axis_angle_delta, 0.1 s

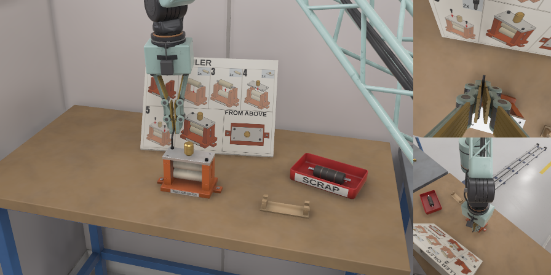R 718 -641 146, -4 -1 -100, -98 -20 4, 3. Camera 300 475 721, 25 -85 -46, -96 -28 0

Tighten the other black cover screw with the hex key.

position: -0.4 0.2 1.7; rotation: -0.14 -0.25 0.96 1.1; gripper: 0.0
